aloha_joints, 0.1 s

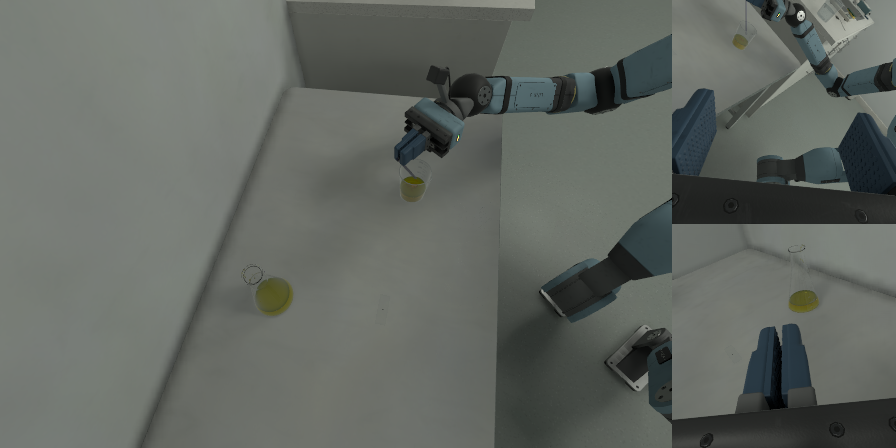R joints -10 29 26 113 -111 34 -34, 541 -547 191, 98 15 -8, 15 -99 0, 3. L joints 56 20 -44 86 -60 71 -32, 616 11 345, -28 -94 -19, -88 18 44, 94. Torso joints 261. Camera 808 -252 690, -16 -43 -89, -84 53 -10
[0.983, 0.352, -0.770, 1.503, -1.048, 1.239, -0.555, 1.00, -0.175, 0.498, 0.460, 1.978, -1.929, 0.587, -0.589, 0.04, 0.261]

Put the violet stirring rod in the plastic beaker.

[0.983, 0.352, -0.770, 1.502, -1.048, 1.239, -0.556, 1.00, -0.211, 0.483, 0.446, 1.947, -1.858, 0.540, -0.687, 0.00, 0.261]
